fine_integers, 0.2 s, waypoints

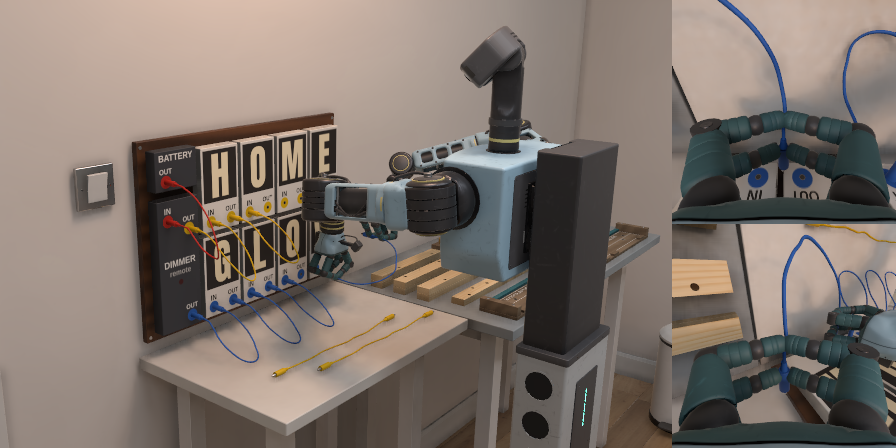R 508 -194 135, 3 50 -86, 0 86 50, 0, tips 19 -4 107, 19 6 107, -19 10 106, -19 -10 106. L 524 -32 66, 3 0 -100, 0 100 0, 0, tips 18 5 107, 19 -5 107, -19 -10 107, -19 9 106. Base. Camera -667 1423 741, 61 -75 -27, -78 -63 1
50818,-19363,13458,174,30095,8111,0,1863,-441,10666,1857,591,10669,-1857,994,10619,-1857,-977,10599,52372,-3193,6596,31,31162,-36,0,1850,510,10666,1857,-521,10700,-1857,-1020,10655,-1857,940,10600,0,0,0

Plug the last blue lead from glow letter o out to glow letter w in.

50803,-19368,13465,173,30094,8110,0,1873,832,9489,1857,-1311,8709,-1857,-956,8739,-1857,888,8813,52587,-2275,6325,28,31163,-32,0,1809,-777,9504,1857,1389,8650,-1857,913,8809,-1857,-941,8790,22,-1,-1
